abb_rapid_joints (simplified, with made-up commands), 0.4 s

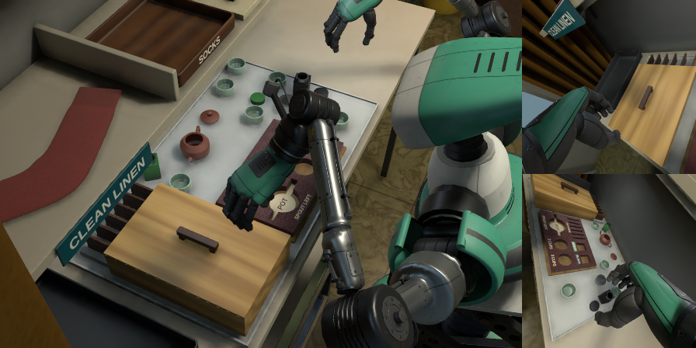R joints 32 87 31 121 113 -91 0, 416 -301 1020, 1 0 -100, 79 61 0, 63, tips 15 8 124, 21 86 126, 4 87 125, -12 86 122, -28 88 109. L joints 169 59 -108 120 95 -115 99, 443 263 1055, 0 0 -100, -63 -78 0, 34, tips 15 -22 125, 21 -71 126, 4 -71 125, -12 -71 122, -28 -74 109. Torso joints 103. Base. Camera 202 840 1866, 24 -61 -76, -93 -36 0
T_ROB_R: MoveAbsJ [32.1,87.2,30.5,121.2,112.5,-90.5,0.4], v10, fine, tool0;
T_ROB_R: g_MoveTo 63.4;
T_ROB_R: Set_thumb [15.2,8.5,124.4];
T_ROB_R: Set_index [20.9,86.4,125.6];
T_ROB_R: Set_middle [4.1,87.3,125.3];
T_ROB_R: Set_ring [-12.4,86.0,121.7];
T_ROB_R: Set_little [-27.5,87.7,109.2];
T_ROB_L: MoveAbsJ [169.4,58.7,-107.9,119.7,95.4,-115.4,99.1], v10, fine, tool0;
T_ROB_L: g_MoveTo 34.2;
T_ROB_L: Set_thumb [15.2,-21.8,124.5];
T_ROB_L: Set_index [20.9,-70.9,125.6];
T_ROB_L: Set_middle [4.1,-71.1,125.4];
T_ROB_L: Set_ring [-12.4,-71.4,121.7];
T_ROB_L: Set_little [-27.5,-74.4,109.4];
Set_torso [102.6];
Set_base [0.0,0.0,0.0];

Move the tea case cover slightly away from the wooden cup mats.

T_ROB_R: MoveAbsJ [28.3,72.4,30.9,120.8,109.5,-98.6,-18.5], v200, fine, tool0;
T_ROB_R: g_MoveTo 61.7;
T_ROB_R: Set_thumb [15.2,8.7,124.3];
T_ROB_R: Set_index [20.9,85.4,125.6];
T_ROB_R: Set_middle [4.1,85.2,125.3];
T_ROB_R: Set_ring [-12.4,85.6,121.7];
T_ROB_R: Set_little [-27.6,87.6,109.5];
T_ROB_L: MoveAbsJ [161.8,52.3,-114.2,112.8,91.5,-114.4,113.7], v200, fine, tool0;
T_ROB_L: g_MoveTo 22.6;
T_ROB_L: Set_thumb [15.2,-30.8,122.5];
T_ROB_L: Set_index [20.9,-63.5,124.7];
T_ROB_L: Set_middle [4.1,-67.2,124.4];
T_ROB_L: Set_ring [-12.4,-68.6,121.7];
T_ROB_L: Set_little [-27.5,-70.4,109.4];
Set_base [0.1,0.0,0.0];
